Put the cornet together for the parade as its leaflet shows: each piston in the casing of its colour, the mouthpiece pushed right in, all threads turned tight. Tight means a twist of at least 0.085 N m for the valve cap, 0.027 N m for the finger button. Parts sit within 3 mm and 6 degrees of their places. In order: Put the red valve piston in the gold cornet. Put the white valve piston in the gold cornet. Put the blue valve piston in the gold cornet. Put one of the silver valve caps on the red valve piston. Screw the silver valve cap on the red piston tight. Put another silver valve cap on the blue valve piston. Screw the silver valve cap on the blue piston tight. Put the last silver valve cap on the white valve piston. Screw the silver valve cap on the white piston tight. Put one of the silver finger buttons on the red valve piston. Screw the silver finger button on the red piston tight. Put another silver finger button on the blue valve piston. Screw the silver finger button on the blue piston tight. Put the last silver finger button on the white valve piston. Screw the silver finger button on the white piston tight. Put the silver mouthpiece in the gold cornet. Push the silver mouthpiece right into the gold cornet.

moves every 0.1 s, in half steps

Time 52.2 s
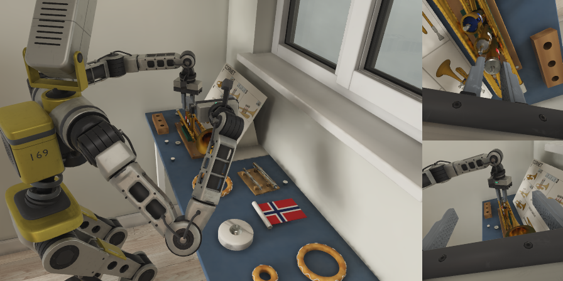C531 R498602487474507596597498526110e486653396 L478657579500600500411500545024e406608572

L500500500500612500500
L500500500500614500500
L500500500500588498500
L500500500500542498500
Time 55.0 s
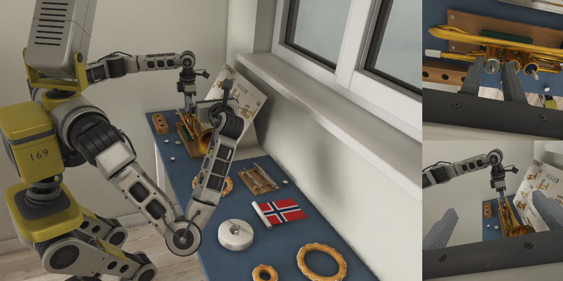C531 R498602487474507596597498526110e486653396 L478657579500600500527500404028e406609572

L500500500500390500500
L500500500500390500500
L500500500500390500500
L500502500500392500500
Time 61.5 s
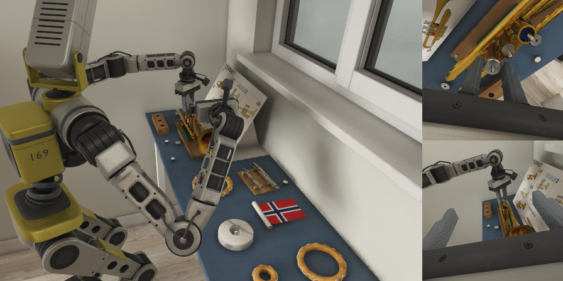C531 R498602487474507596597498526110e486653396 L478658579500600500439500421028e406608572

L500500500500392500500
L500500500500392500500
L500500500500390500500
L500500500500390500500
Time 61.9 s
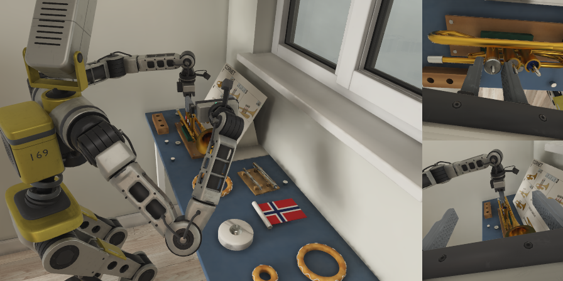C531 R498602487474507596597498526110e486653396 L478658579500600500527500404028e406609572

L500500500500390500500
L500500500500390500500
L500500500500390500500
L500500500500390500500
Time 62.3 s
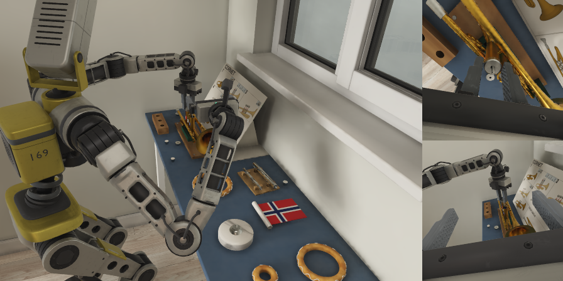C531 R498602487474507596597498526110e486653396 L478658579500600500589500455028e406609573

L500500500500390500500
L500500500500390500500
L500500500500390500500
L500500498498390500500
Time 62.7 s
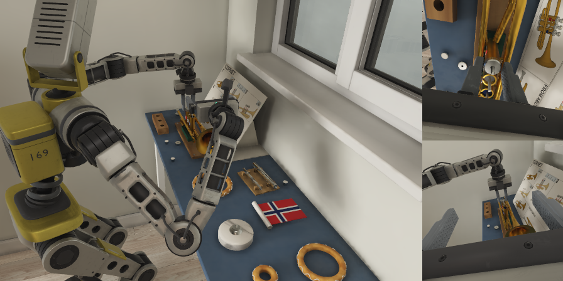C531 R498602487474507596597498526110e486653396 L478658579500600500593499536028e406610573

L500500498498390500500
L500500500500416500500
L500500502500460500500
hold
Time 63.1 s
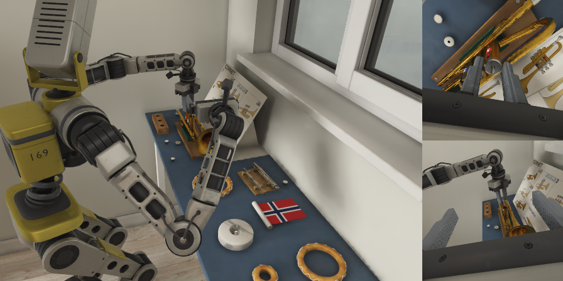C531 R498602487474507596597498526110e486653396 L478658579500600500557500582028e406610572

hold
L500500498500500500500
hold
L500500500
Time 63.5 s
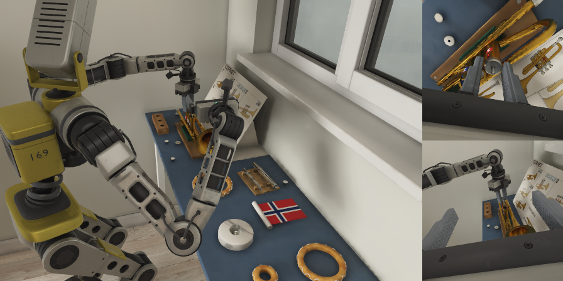C531 R498602487474507596597498526110e486653396 L478658579500600500557500582028e406610572

L500500502500500500472
hold
hold
hold
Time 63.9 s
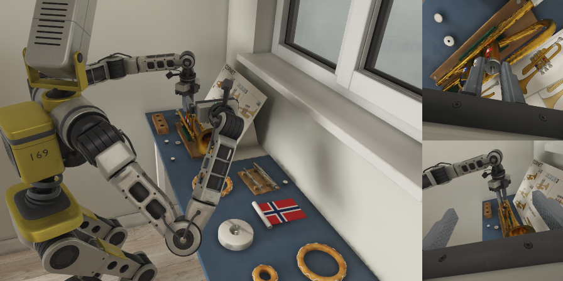C531 R498602487474507596597498526110e486653396 L478658579500600500557500582023e406610572

L500500500500526500500
L500500500500570500500
L500500500500598500500
L500500500502608500500
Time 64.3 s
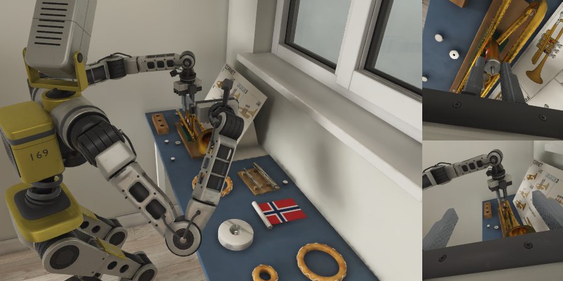C531 R498602487474507596597498526110e486653396 L478658579500600500587500550023e406610572

L500500500502610500500
L500500500500610500500
L500500500500610500500
L500500500500610500500
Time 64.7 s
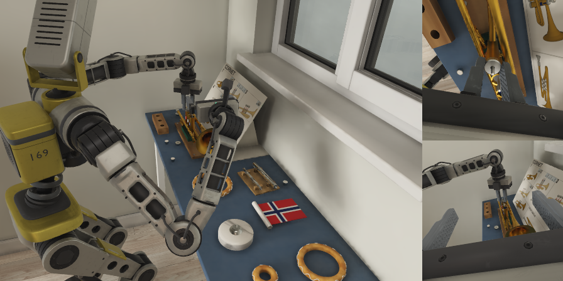C531 R498602487474507596597498526110e486653396 L478658579500600500598500479023e406609572

L500500500500610500500
L500500500500610498500
L500500500500610498500
L500500500500610500500
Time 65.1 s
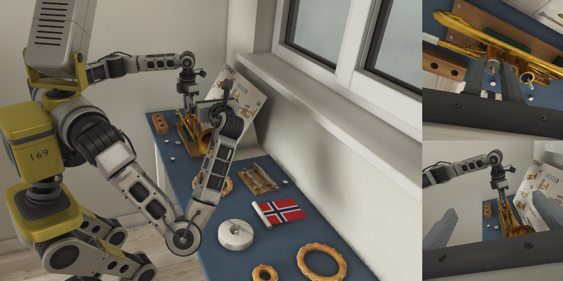C531 R498602487474507596597498526110e486653396 L478658579500600500541500409023e406609572

L500500500500610500500
L500500500498610500500
L500500500498610500500
L500500500500610500500
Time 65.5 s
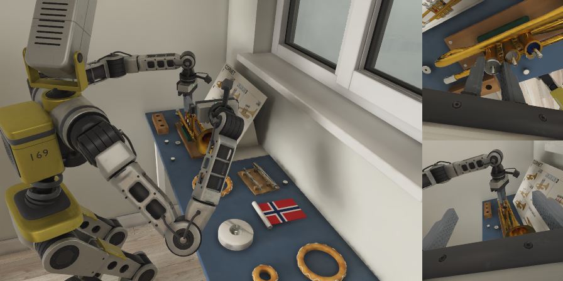C531 R498602487474507596597498526110e486653396 L478658579500600500461500408023e406608572

L500500500500610500500
L500500500500610500500
L500500500500610500500
L500500500498610500500
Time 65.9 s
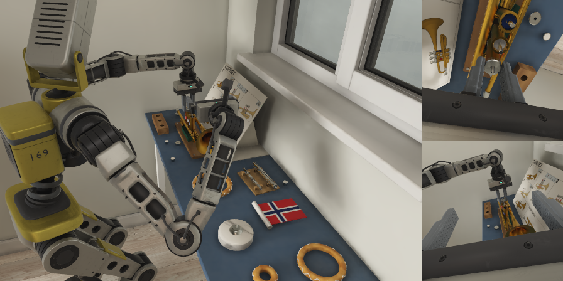C531 R498602487474507596597498526110e486653396 L478658579500600500405500467023e406608572

L500500502498610500500
L500500500500608500500
L500500500500608498500
L500500500500610498500
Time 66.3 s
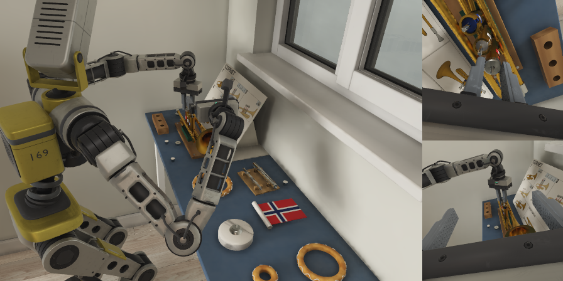C531 R498602487474507596597498526110e486653396 L478658579500600500412500547023e406608572

L500500500500612500500
L500500500500612500500
L500500500500588500500
L500500500500542500500
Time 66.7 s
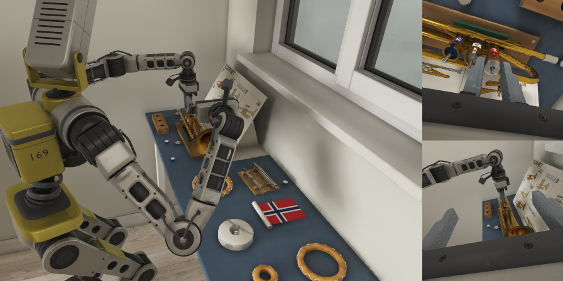C531 R498602487474507596597498526110e486653396 L478658579500600500468500595024e406608573

L500500500500512500500
hold
hold
L500500500500502500510
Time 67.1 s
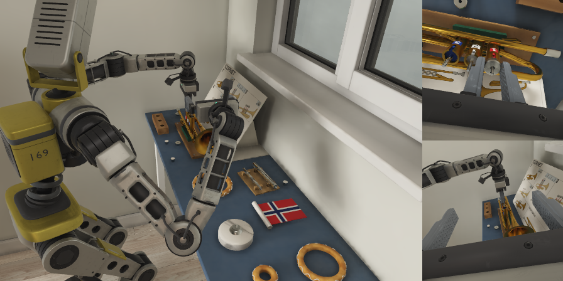C531 R498602487474507596597498526110e486653396 L478658579500600500472500596023e406608573

L500500500500502500505
hold
hold
hold
hold
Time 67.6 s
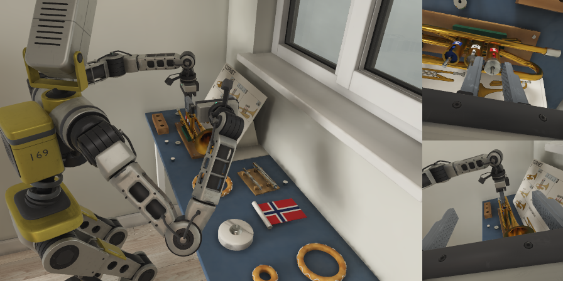C531 R498602487474507596597498526110e486653396 L478658579500600500473500596028e406608573

L498474498
L493454495498494500500
L485468484492468503500
L475496476485440509500
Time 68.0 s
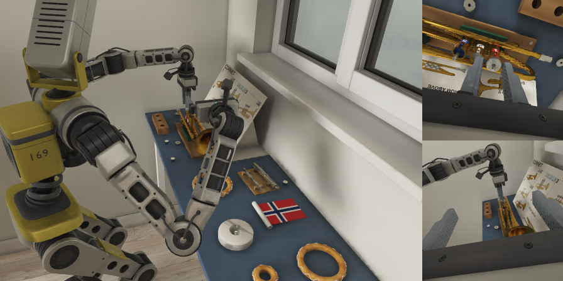C531 R498602487474507596597498526110e486653396 L476652578499600497464502593028e405605573

L469512473482428511500
L468516471481426509500
L468518469481424509500
L468518469479424510500
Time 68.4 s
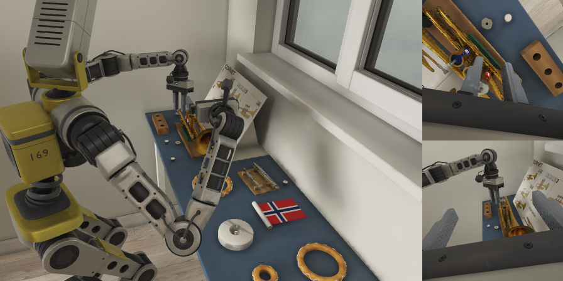C531 R498602487474507596597498526110e486653396 L468655571498598480415509552028e399609577

L470516471479426510500
L474516470479426510500
L479516471481424509500
L481516475481424509500
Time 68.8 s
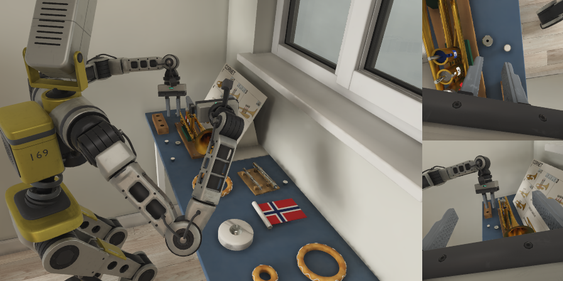C531 R498602487474507596597498526110e486653396 L463659564507594468400506497028e389614581

L485518474481426507500
L489520473480426503500
L495526472481424495500
L501530473484424491500
